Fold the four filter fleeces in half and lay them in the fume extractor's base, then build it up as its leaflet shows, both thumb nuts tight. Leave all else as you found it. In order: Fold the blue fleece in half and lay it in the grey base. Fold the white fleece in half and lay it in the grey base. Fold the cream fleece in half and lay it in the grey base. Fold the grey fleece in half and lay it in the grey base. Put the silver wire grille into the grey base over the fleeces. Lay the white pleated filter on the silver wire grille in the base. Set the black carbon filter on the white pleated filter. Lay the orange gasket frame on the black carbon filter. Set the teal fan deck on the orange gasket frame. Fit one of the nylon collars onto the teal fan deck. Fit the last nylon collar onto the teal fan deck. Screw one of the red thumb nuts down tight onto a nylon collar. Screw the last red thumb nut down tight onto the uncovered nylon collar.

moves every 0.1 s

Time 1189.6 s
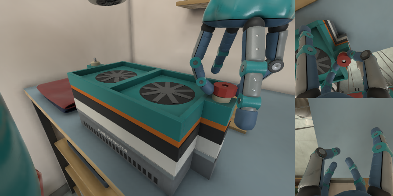C527 R579505259500600500599500511020t500480623i575500622m500514624r468500623e616466198 L527519292501600501597499474023t500518623i585500617m500481623r421500620e477475343 E547527

L499499499500509500500
L499499499500525500500
L499499499500536500500
L499499500500540500500
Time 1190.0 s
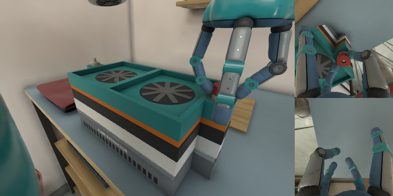C527 R579505259500600500599500511020t500480623i575500622m500514624r468500623e616466198 L527519292501600501584499446023t500518623i585500617m500481623r425500622e477476343 E547527

L499499500500540499500
L499499499500540499500
L499499499500540500500
L499499500500540500500
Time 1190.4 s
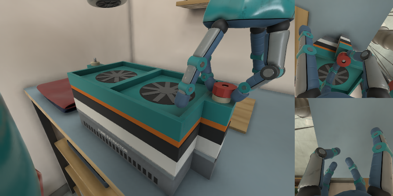C527 R579505259500600500599500511020t500480623i575500622m500514624r468500623e616466198 L527519292501600500539500408023t500518623i585500617m500481623r425500622e476476343 E547527

L499498500499540500500
L499498500499540499500
L500499500500540499500
L499499499500541499500
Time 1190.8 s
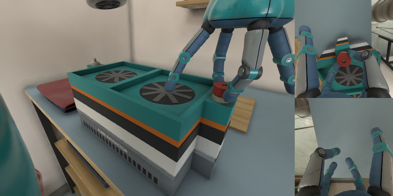C527 R579505259500600500599500511020t500480623i575500622m500514624r468500623e616466198 L527519292501600499480499402023t500518623i585500617m500482623r425500622e476477343 E547527

L499499499500541500500
L499499500500540500500
L500499500500540499500
L500499500500540499500
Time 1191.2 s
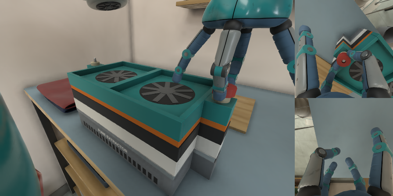C527 R579505259500600500599500511020t500480623i575500622m500514624r468500623e616466198 L527519292500600498428499430023t500518623i585500617m500481623r425500622e476478343 E547527

L499498500500540499500
L499499500500540499500
L500499500500540500500
L500498499500541500500
